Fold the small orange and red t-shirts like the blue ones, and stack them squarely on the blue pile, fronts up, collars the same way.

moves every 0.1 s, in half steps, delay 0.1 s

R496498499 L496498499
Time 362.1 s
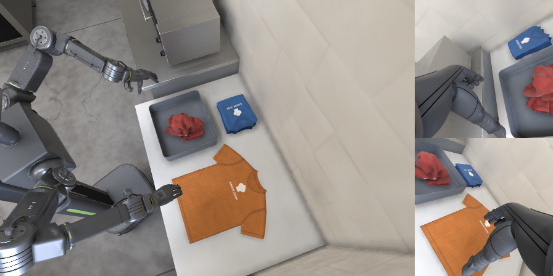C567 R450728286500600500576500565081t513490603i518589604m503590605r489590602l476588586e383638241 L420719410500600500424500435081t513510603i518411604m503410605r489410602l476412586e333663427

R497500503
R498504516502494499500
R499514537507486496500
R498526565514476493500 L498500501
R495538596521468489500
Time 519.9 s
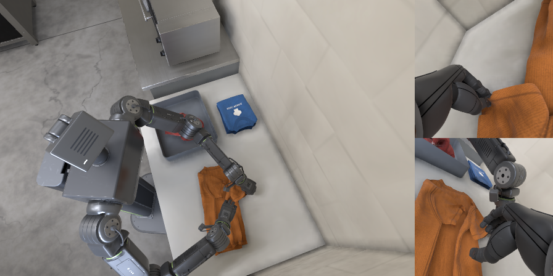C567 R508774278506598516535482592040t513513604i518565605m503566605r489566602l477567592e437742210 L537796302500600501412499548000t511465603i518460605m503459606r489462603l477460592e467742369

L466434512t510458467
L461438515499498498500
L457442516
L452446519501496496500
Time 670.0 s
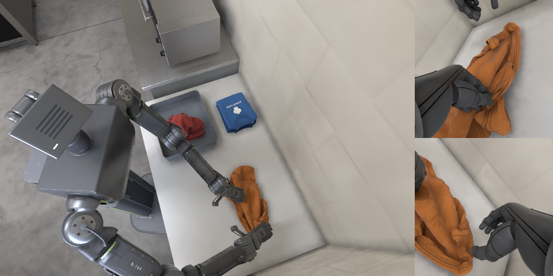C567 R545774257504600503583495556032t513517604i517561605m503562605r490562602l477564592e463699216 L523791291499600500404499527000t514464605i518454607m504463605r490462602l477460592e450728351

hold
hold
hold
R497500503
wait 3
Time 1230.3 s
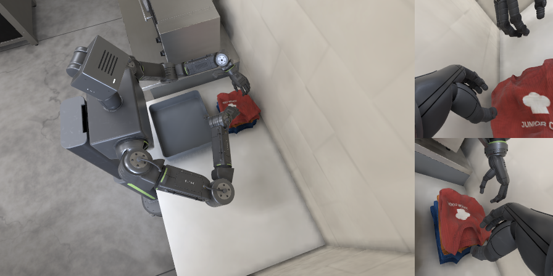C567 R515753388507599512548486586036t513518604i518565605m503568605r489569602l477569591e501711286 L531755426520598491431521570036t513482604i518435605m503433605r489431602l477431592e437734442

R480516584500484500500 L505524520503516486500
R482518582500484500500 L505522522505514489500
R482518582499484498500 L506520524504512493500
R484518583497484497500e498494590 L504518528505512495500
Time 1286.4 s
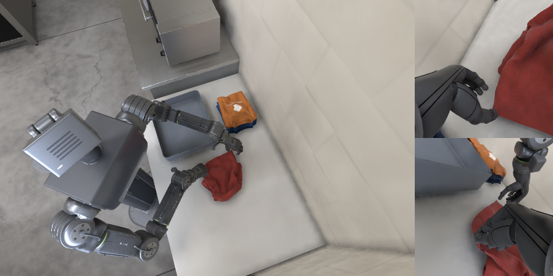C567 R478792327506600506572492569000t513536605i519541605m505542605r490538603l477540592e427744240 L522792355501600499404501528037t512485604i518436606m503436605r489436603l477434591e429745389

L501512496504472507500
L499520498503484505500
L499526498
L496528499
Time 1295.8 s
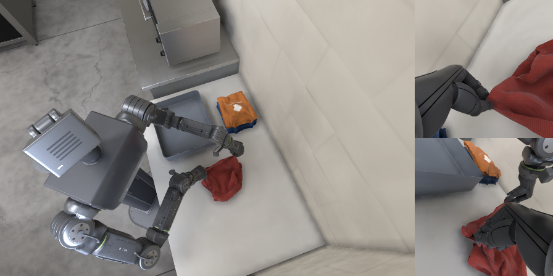C567 R477781321504600504571494570000t513536605i519541605m505542605r490538603l477540592e430741233 L525781346502600500403502524000t511470605i516458605m503459605r489462603l477460592e435747383

R498484489 L504484484
hold
hold
hold
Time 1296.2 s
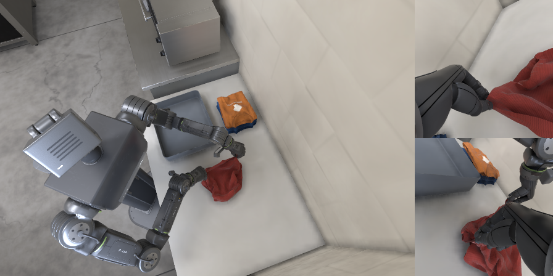C567 R477779319504600504571495570000t513536605i519541605m505542605r490538603l477540592e430740232 L526779344502600499403502525000t511470605i516458605m503459605r489462603l477460592e436748382

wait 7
R499490494 L500490492500502500500
R499480485 L502480484500504500500
R502466474 L507466473500508498500
R505456464 L510456461500510498500
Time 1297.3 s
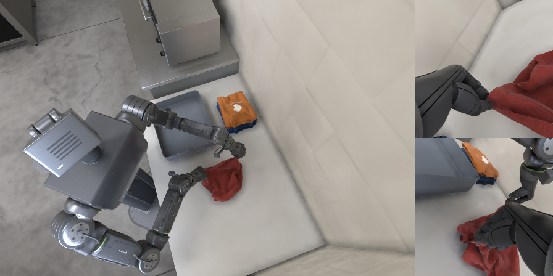C567 R478778318504600504571495570000t513536605i519541605m505542605r490538603l477540592e430740231 L526778343502600499404502526000t511470605i516458605m503459605r489462603l477460592e437748382

R507452456 L513450454499512496500
R508450452 L514450450499512498500
R508454449 L515452446499512498500
R509456447 L516454444499512496500
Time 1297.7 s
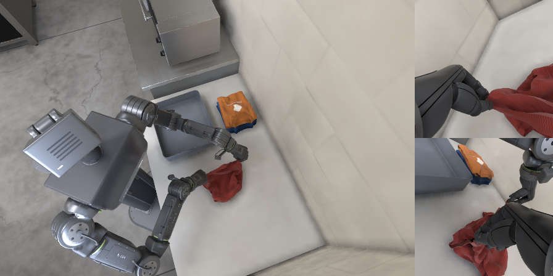C567 R479770311504600504571494570000t513536605i519541605m505542605r490538603l477540592e431736224 L529770335503600499406504533000t511470605i516458605m503459605r489462603l477460592e444747380

R510460443 L515458440499512496500
R510464441 L518462436499512496500e547494475
R511470437 L516468434499512498500e554488482
R513474437 L518472434499512498500e552488482
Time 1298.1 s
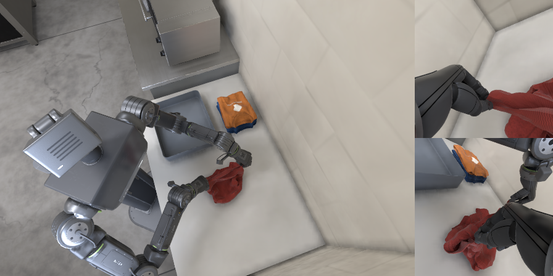C567 R481765303504600504571494570000t513536605i519541605m505542605r490538603l477540592e431733219 L532765326505600498408505538000t511470605i516458605m503459605r489462603l477460592e449747376

R514476435 L518476434499510498500e548492473
R514478435 L518478434499510498500
R514482433 L517480432499510496500
R514484433 L517482432499510496500
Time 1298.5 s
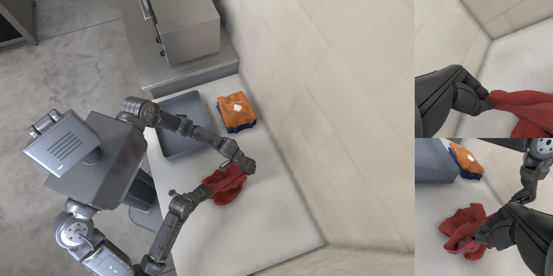C567 R483761293504600504571494570000t513536605i519541605m505542605r490538603l477540592e429729211 L535761316506600497410506543000t511470605i516458605m503459605r489462603l477460592e457746372

R514488433 L517488430497510495500
R514492435 L516490434497508497500
R509494453 L512494449497506497500
R505496472500502500500
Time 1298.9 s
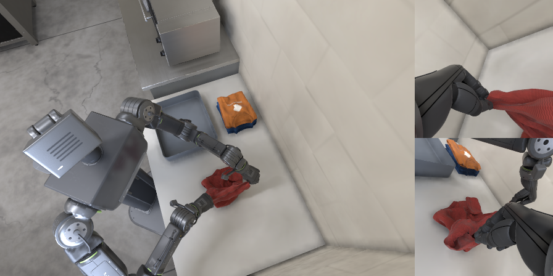C567 R486759283504600504571494570000t513536605i519541605m505542605r490538603l477540592e426724204 L538759305507600496412508548000t511470605i516458605m503459605r489462603l477460592e462745366

hold
hold
hold
R498500500
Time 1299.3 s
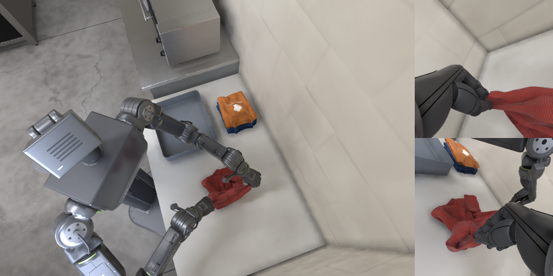C567 R486759281504600504572494569000t513536605i519541605m505542605r490538603l477540592e425723202 L539759303508600495413509548000t511470605i516458605m503459605r489462603l477460592e463745363

hold
R498500500
hold
hold
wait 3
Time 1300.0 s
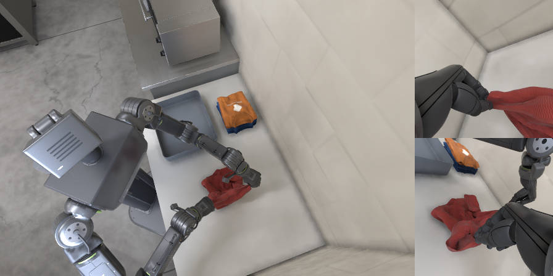C567 R486759281504600504572494569000t513536605i519541605m505542605r490538603l477540592e425723202 L539759303508600495413509548000t511470605i516458605m503459605r489462603l477460592e463745363

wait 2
Re497508505
Re485532521
Re470556538
Re460572554
Re457578566
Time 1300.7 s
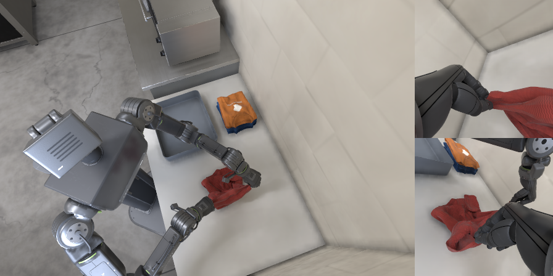C567 R486759281504600504572494569000t513536605i519541605m505542605r490538603l477540592e423726204 L539759303508600495413509548000t511470605i516458605m503459605r489462603l477460592e463745363

Re461570567
hold
hold
hold
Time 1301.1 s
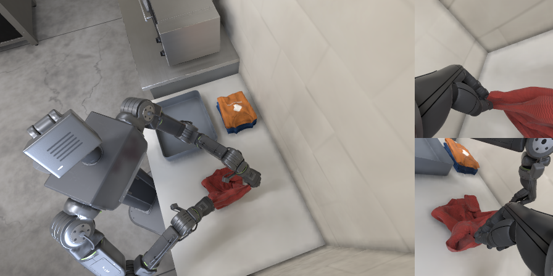C567 R486759281504600504572494569000t513536605i519541605m505542605r490538603l477540592e417737213 L539759303508600495413509548000t511470605i516458605m503459605r489462603l477460592e463745363

hold
hold
R500500492 L500500490500502500500
R503502480e500486484 L503502480500502498500
R509506465500502500500e500476467 L507506465499504498500
